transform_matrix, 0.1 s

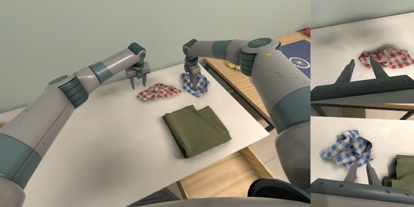R 755 -352 882, -4 -24 -97, -99 -8 7, 33. L 763 4 906, 16 4 -99, 25 -97 0, 60. Base. Head -8 52. Camera 133 -12 1527, 61 -9 -79, -14 -99 0
right matrix: 0.097 -0.994 -0.044 0.755 -0.967 -0.084 -0.242 -0.352 0.237 0.066 -0.969 0.882; gripper: 0.033
left matrix: 0.954 0.250 0.164 0.763 0.246 -0.968 0.043 0.004 0.170 -0.001 -0.986 0.906; gripper: 0.060
base: 0.000 0.000 0.000
head: -0.140 0.907

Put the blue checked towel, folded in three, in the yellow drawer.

right matrix: -0.082 -0.996 -0.047 0.753 -0.965 0.091 -0.247 -0.364 0.250 0.025 -0.968 0.867; gripper: 0.029
left matrix: 0.954 0.250 0.164 0.763 0.246 -0.968 0.043 0.004 0.170 -0.001 -0.985 0.906
head: -0.137 0.907
